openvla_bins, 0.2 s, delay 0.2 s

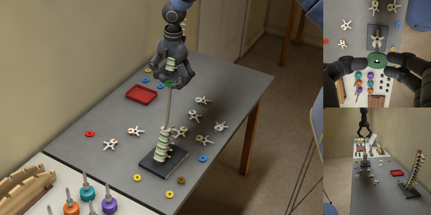R 29 -84 1429, -4 81 58, 84 34 -42, 31, tips 0 -29 159, 15 26 160, -15 24 160. Base. Camera 1183, 0 -78 -62

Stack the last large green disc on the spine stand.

128 138 136 123 126 131 27 128 128 128 128 128 128 128 128 128 128 128 128
